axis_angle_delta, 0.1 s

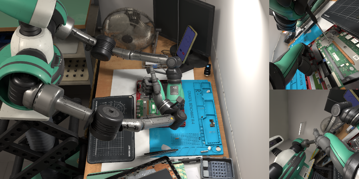R 416 -31 225, -92 19 35, 25 96 16, 0, tips 54 100 77, 23 46 56, 5 45 53, -12 42 46, -29 41 43. L 555 -10 10, 0 1 -100, 6 100 1, 1, tips 18 -35 106, 18 -59 108, 7 -44 74, -10 -40 65, -21 -39 59. Base. Camera 439 -1183 1246, -2 73 -68, 100 -3 -6

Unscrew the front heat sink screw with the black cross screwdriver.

right position: 0.2 0.7 0.1; rotation: 0.05 0.07 -1.00 7.4; thumb: 0.1 0.0 0.0; index: -0.1 0.2 -0.1; middle: 0.0 0.2 -0.1; ring: 0.0 0.2 -0.1; little: 0.0 0.1 0.0
left position: 0.0 0.1 -0.6; rotation: 0.91 0.33 0.27 0.5; gripper: 0.3; thumb: 0.0 0.0 0.0; index: -0.1 -0.4 0.4; middle: 0.0 0.0 0.1; ring: 0.0 0.0 0.0; little: 0.1 0.1 -0.1
base: 0.0 0.0 0.0
